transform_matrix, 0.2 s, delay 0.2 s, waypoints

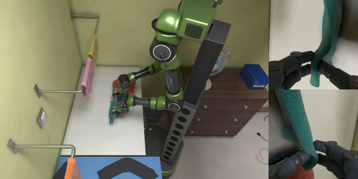R 448 92 891, 61 9 -79, 71 39 59, 1, tips 0 -10 143, 12 8 145, -12 8 145. L 362 250 891, 61 9 -79, -71 -39 -59, 0, tips 0 10 143, 12 -6 145, -12 -6 145. Base. Camera -116 949 2075, 28 -62 -73, -88 -46 5
right matrix: -0.360 0.708 0.607 0.448 0.917 0.388 0.092 0.092 -0.170 0.590 -0.789 0.891; gripper: 0.001; thumb: 0.000 -0.010 0.143; index: 0.012 0.008 0.145; middle: -0.012 0.008 0.145
left matrix: 0.360 -0.707 0.609 0.362 -0.918 -0.386 0.094 0.250 0.168 -0.592 -0.788 0.891; gripper: 0.000; thumb: 0.000 0.010 0.143; index: 0.012 -0.006 0.145; middle: -0.012 -0.006 0.145
base: 0.000 0.000 0.000

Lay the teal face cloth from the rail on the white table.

right matrix: -0.355 0.688 0.632 0.437 0.920 0.376 0.107 0.086 -0.164 0.620 -0.767 0.884; gripper: 0.000; thumb: 0.000 0.007 0.134; index: 0.012 -0.006 0.139; middle: -0.012 -0.006 0.139
left matrix: 0.358 -0.695 0.624 0.349 -0.919 -0.382 0.101 0.244 0.169 -0.609 -0.775 0.884; thumb: 0.000 -0.007 0.134; index: 0.012 0.008 0.138; middle: -0.012 0.007 0.138
